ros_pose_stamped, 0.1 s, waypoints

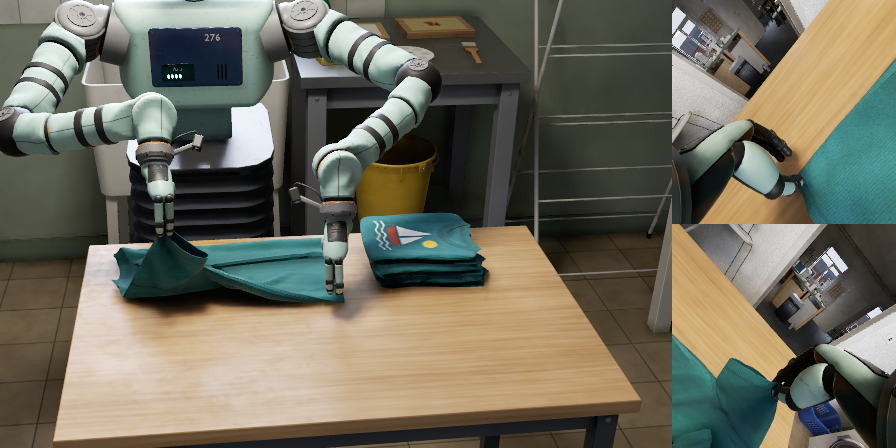R 560 -58 152, 10 0 -100, 99 3 10, 0, tips 14 37 102, 18 46 105, 4 46 104. L 585 230 47, -12 2 -99, -99 5 12, 27, tips 13 -20 104, 18 -59 105, 3 -61 105. Base. Camera 2079 33 941, -88 12 -46, 12 99 2
right_pose: {position: {x: 0.5605, y: -0.0580, z: 0.1524}, orientation: {x: 0.695, y: 0.717, z: 0.033, w: 0.037}}
right_gripper: {position: 0.0000}
right_thumb: {thumb_x: 0.0136, thumb_y: 0.0374, thumb_z: 0.1024}
right_index: {index_x: 0.0184, index_y: 0.0457, index_z: 0.1049}
right_middle: {middle_x: 0.0036, middle_y: 0.0459, middle_z: 0.1041}
left_pose: {position: {x: 0.5853, y: 0.2297, z: 0.0469}, orientation: {x: 0.687, y: -0.724, z: -0.048, w: 0.037}}
left_gripper: {position: 0.0274}
left_thumb: {thumb_x: 0.0127, thumb_y: -0.0198, thumb_z: 0.1040}
left_index: {index_x: 0.0176, index_y: -0.0586, index_z: 0.1051}
left_middle: {middle_x: 0.0034, middle_y: -0.0611, middle_z: 0.1049}
base: {forward: 0.0000, left: 0.0000, turn_left: 0.000}

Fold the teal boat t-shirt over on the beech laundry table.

right_pose: {position: {x: 0.5601, y: -0.0568, z: 0.1527}, orientation: {x: 0.694, y: 0.718, z: 0.032, w: 0.037}}
right_thumb: {thumb_x: 0.0144, thumb_y: 0.0455, thumb_z: 0.0988}
right_index: {index_x: 0.0169, index_y: 0.0380, index_z: 0.1013}
right_middle: {middle_x: 0.0041, middle_y: 0.0439, middle_z: 0.1029}
left_pose: {position: {x: 0.5819, y: 0.2341, z: 0.0309}, orientation: {x: 0.700, y: -0.713, z: -0.026, w: 0.019}}
left_gripper: {position: 0.0213}
left_thumb: {thumb_x: 0.0129, thumb_y: -0.0258, thumb_z: 0.1027}
left_index: {index_x: 0.0176, index_y: -0.0543, index_z: 0.1037}
left_middle: {middle_x: 0.0036, middle_y: -0.0584, middle_z: 0.1046}
base: {forward: 0.0001, left: -0.0006, turn_left: 0.000}
